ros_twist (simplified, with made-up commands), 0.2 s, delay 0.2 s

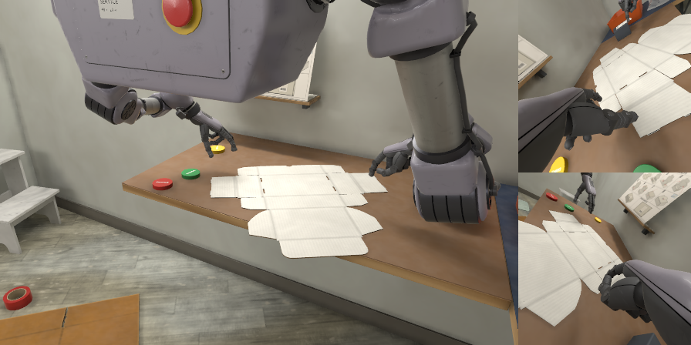R 527 -215 936, 0 0 -100, 58 81 1, 0, tips 33 78 94, 26 110 121, 5 41 64, -11 37 59, -27 36 54. L 543 368 906, 0 0 -100, -63 78 0, 67, tips 69 -40 114, 28 -124 114, 5 -120 124, -11 -47 100, -27 -38 77. Base. Camera -383 -290 1350, 81 42 -42, 46 -89 2

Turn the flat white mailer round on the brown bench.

right_twist: {linear: {x: 0.000, y: 0.000, z: 0.000}, angular: {x: 0.00, y: 0.00, z: 0.00}}
right_gripper: {position: 0.000}
right_thumb: {thumb_x: 0.000, thumb_y: 0.000, thumb_z: 0.000}
right_index: {index_x: 0.000, index_y: 0.000, index_z: 0.000}
right_middle: {middle_x: 0.000, middle_y: 0.000, middle_z: 0.000}
right_ring: {ring_x: 0.000, ring_y: 0.000, ring_z: 0.000}
right_little: {little_x: 0.000, little_y: 0.000, little_z: 0.000}
left_twist: {linear: {x: 0.000, y: 0.000, z: 0.000}, angular: {x: 0.00, y: 0.00, z: 0.00}}
left_gripper: {position: 0.028}
left_thumb: {thumb_x: -0.005, thumb_y: 0.002, thumb_z: 0.004}
left_index: {index_x: 0.001, index_y: -0.003, index_z: -0.005}
left_middle: {middle_x: 0.000, middle_y: 0.015, middle_z: 0.013}
left_ring: {ring_x: -0.001, ring_y: -0.006, ring_z: -0.005}
left_little: {little_x: 0.000, little_y: 0.000, little_z: 0.000}
cmd_vel: {linear: {x: 0.000, y: 0.000}, angular: {z: 0.00}}
